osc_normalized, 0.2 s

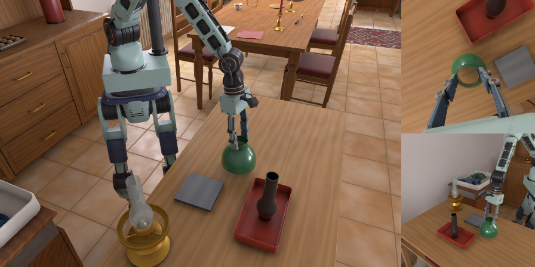R 444 352 929, 13 11 -98, 64 -77 0, 56. Camera 1181 65 1560, -78 16 -61, 21 98 -2

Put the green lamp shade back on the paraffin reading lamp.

[0.024, -0.028, 0.053, -0.002, 0.003, -0.014, 0.37]
